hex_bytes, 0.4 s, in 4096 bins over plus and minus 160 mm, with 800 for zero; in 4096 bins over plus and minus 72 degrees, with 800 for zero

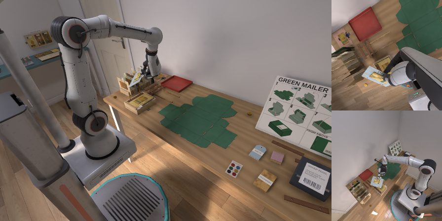R -196 504 1076, -74 56 37, 58 81 -6, 0, tips 21 59 176, 23 76 178, 9 64 90, -14 60 79, -31 59 72. Base. Camera 749, -6 60 80, 99 10 0

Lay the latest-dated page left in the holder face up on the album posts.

5CAA6C8258F48D2940FED800800800800800800800800800800800800800800800800800800
